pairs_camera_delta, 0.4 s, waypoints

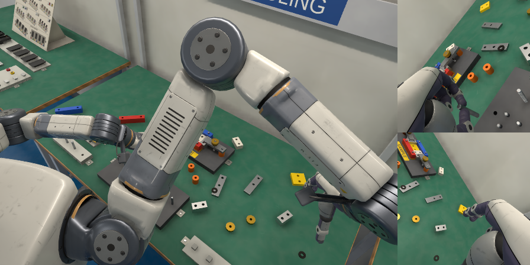R 246 164 571, -4 71 70, 13 -69 71, 96, tips 15 -12 123, 23 106 124, 6 106 125, -10 40 66, -21 39 60. L -152 99 905, 2 69 73, -90 34 -29, 0, tips 18 -36 106, 19 -55 108, 6 -45 63, -10 -43 56, -22 -42 51. Base. Camera 832, 4 -71 -70

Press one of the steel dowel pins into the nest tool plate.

R: position x=+0 y=+0 z=+0 rotation rx=+0.0 ry=+0.0 rz=+0.0 thumb thumb_x=+0 thumb_y=+0 thumb_z=+0 index index_x=+0 index_y=+0 index_z=+0 middle middle_x=+0 middle_y=+0 middle_z=+0 ring ring_x=+0 ring_y=+0 ring_z=+1 little little_x=+0 little_y=+0 little_z=+0 | L: position x=+16 y=+48 z=+37 rotation rx=+0.1 ry=+0.2 rz=-0.2 thumb thumb_x=+1 thumb_y=-4 thumb_z=-2 index index_x=+1 index_y=+4 index_z=-2 middle middle_x=+0 middle_y=+0 middle_z=+0 ring ring_x=+0 ring_y=+1 ring_z=+0 little little_x=+0 little_y=+0 little_z=+0 | base forward=+0 left=+0 turn_left=+0.0
